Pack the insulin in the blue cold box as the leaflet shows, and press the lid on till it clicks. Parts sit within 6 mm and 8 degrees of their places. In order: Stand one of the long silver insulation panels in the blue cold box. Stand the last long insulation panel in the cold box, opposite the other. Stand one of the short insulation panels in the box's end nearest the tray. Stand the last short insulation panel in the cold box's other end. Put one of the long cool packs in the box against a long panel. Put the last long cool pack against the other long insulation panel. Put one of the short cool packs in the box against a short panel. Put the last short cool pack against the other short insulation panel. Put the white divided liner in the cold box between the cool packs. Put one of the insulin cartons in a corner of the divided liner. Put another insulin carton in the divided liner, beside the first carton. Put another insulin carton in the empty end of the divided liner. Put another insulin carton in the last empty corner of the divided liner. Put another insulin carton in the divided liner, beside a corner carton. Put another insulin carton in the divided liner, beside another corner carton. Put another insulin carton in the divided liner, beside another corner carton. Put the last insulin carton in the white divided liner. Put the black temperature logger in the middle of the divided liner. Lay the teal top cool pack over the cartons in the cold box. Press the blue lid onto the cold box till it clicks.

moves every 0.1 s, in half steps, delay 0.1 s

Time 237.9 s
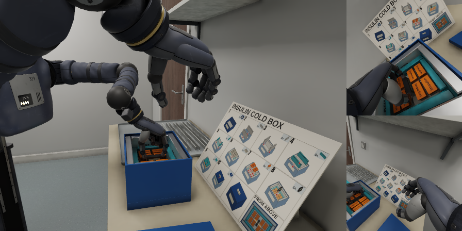C516 R503516340502588547585474546044t515517624i521576625m504576625r487576621l473579609e415513327 L486582413500600500403500476029t515484624i515424625m506455563r490457555l478458551e451520485

L498514499t499491499i501509499
L500508500t500497500i500503500
L501508503t501500500i500499500
Lt501502500i500498500
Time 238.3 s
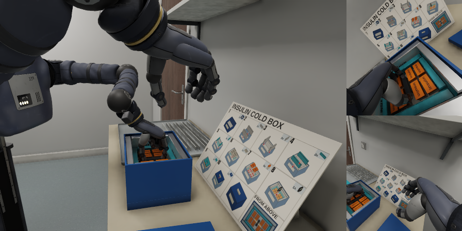C516 R502516339502588547585474546044t515517624i521576625m504576625r487576621l473579609e415513327 L486584412500600499403500476030t514485624i514424625m506455563r490457555l478458551e451522486

Lt501503500i500496500
Lt500504500i500496500
Li500495500m500501505r500502504l500501504
Lt500501500m500502507l500501503
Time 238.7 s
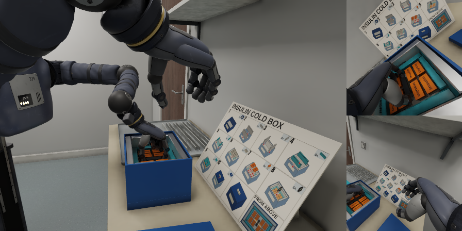C516 R503516339502588547585474546044t515517624i521576625m504576625r487576621l473579609e415513327 L486585413499600499403499476036t515489624i514420625m506455563r490457556l478458551e451523486

Lm500502508r500502507l501502506
Lm500500506r500500504l500500503
Lm500499504r500500502l500500503
Lr500500502l500500502
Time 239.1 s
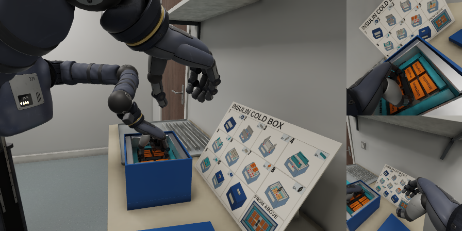C516 R502516339502588547585474546044t515517624i521576625m504576625r487576621l473579609e415513327 L486585413499600499403499476037t515489624i514417625m506457572r490459562l478460556e451523486

L500494500t500504500i500496500r500500502
L501476503500502500500t500507500i500492500m500500501
L502454507r500500502l501500501e500466511
L508436518500506500500
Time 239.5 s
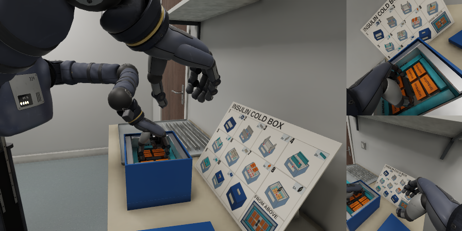C516 R503516339502588547585474546044t515517624i521576625m504576625r487576621l473579609e415513327 L486581413499600499403499476044t515494624i514412625m506457574r490459564l478460558e451522487

L514430529500512500500t500502500
L520436547500520500500r500501501l500501501
L526448560500526500500
L528462571500530500500
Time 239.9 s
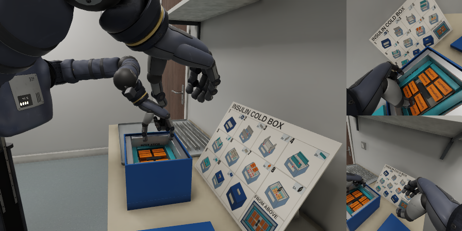C516 R502516339502588547585474546044t515517624i521576625m504576625r487576621l473579609e415513328 L490567421500600500401500488049t515497624i514410625m506457574r490460566l479461559e451513496

L527476579500534500500e482490600
L524488582500536500500e476494600
L517496582500536500500
L510506579500536500500
